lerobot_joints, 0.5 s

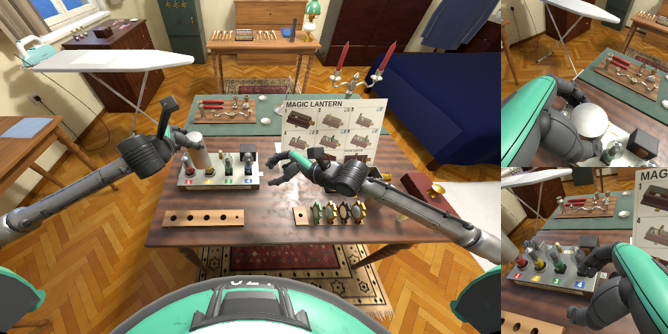R joints 18 57 -45 123 40 -33 76, 400 -61 209, 1 74 -68, 100 -2 -1, 52, tips 15 13 124, 24 80 125, 6 80 125, -10 40 66, -21 39 60. L joints 25 56 -42 132 9 -75 125, 463 172 285, 53 -48 -70, -66 -75 1, 48, tips 15 -13 125, 23 -76 125, 7 -77 125, -10 -42 56, -22 -42 51. Torso joints 369. Base. Head 0 50. Camera 64 5 645, 64 0 -77, 0 -100 0
{"right_j1.pos": 17.7, "right_j2.pos": 57.1, "right_j3.pos": -44.6, "right_j4.pos": 122.6, "right_j5.pos": 39.7, "right_j6.pos": -32.7, "right_j7.pos": 75.5, "right_grip.pos": 54, "right_thumb_x.pos": 15.2, "right_thumb_y.pos": 13.4, "right_thumb_z.pos": 124.4, "right_index_x.pos": 23.6, "right_index_y.pos": 80.3, "right_index_z.pos": 125.4, "right_middle_x.pos": 5.9, "right_middle_y.pos": 80.3, "right_middle_z.pos": 125.4, "right_ring_x.pos": -9.9, "right_ring_y.pos": 40.2, "right_ring_z.pos": 66.1, "right_little_x.pos": -21.5, "right_little_y.pos": 39.3, "right_little_z.pos": 59.6, "left_j1.pos": 25.2, "left_j2.pos": 56.5, "left_j3.pos": -42.3, "left_j4.pos": 132.3, "left_j5.pos": 9.1, "left_j6.pos": -74.8, "left_j7.pos": 124.9, "left_grip.pos": 50, "left_thumb_x.pos": 15.3, "left_thumb_y.pos": -13.0, "left_thumb_z.pos": 124.5, "left_index_x.pos": 23.4, "left_index_y.pos": -76.1, "left_index_z.pos": 125.5, "left_middle_x.pos": 6.6, "left_middle_y.pos": -76.8, "left_middle_z.pos": 125.3, "left_ring_x.pos": -10.5, "left_ring_y.pos": -42.3, "left_ring_z.pos": 55.7, "left_little_x.pos": -22.1, "left_little_y.pos": -42.2, "left_little_z.pos": 50.8, "t1.pos": 368.5, "forward.pos": 0.0, "left.pos": 0.0, "turn_left.pos": 0.0, "pan.pos": -0.1, "tilt.pos": 49.9}

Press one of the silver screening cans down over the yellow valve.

{"right_j1.pos": 17.7, "right_j2.pos": 56.7, "right_j3.pos": -44.6, "right_j4.pos": 122.7, "right_j5.pos": 39.3, "right_j6.pos": -33.0, "right_j7.pos": 75.7, "right_grip.pos": 54, "right_thumb_x.pos": 15.3, "right_thumb_y.pos": 13.2, "right_thumb_z.pos": 124.4, "right_index_x.pos": 23.6, "right_index_y.pos": 79.9, "right_index_z.pos": 125.4, "right_middle_x.pos": 6.0, "right_middle_y.pos": 80.3, "right_middle_z.pos": 125.4, "right_ring_x.pos": -10.0, "right_ring_y.pos": 40.2, "right_ring_z.pos": 65.7, "right_little_x.pos": -21.0, "right_little_y.pos": 39.6, "right_little_z.pos": 58.9, "left_j1.pos": 24.9, "left_j2.pos": 57.0, "left_j3.pos": -42.0, "left_j4.pos": 132.4, "left_j5.pos": 9.3, "left_j6.pos": -74.5, "left_j7.pos": 125.1, "left_grip.pos": 35, "left_thumb_x.pos": 16.2, "left_thumb_y.pos": -31.6, "left_thumb_z.pos": 122.4, "left_index_x.pos": 22.6, "left_index_y.pos": -67.9, "left_index_z.pos": 124.3, "left_middle_x.pos": 6.5, "left_middle_y.pos": -67.1, "left_middle_z.pos": 123.1, "left_ring_x.pos": -10.5, "left_ring_y.pos": -43.3, "left_ring_z.pos": 55.7, "left_little_x.pos": -21.4, "left_little_y.pos": -41.3, "left_little_z.pos": 51.1, "t1.pos": 368.5, "forward.pos": -4.3, "left.pos": 12.7, "turn_left.pos": 1.0, "pan.pos": -0.1, "tilt.pos": 49.9}
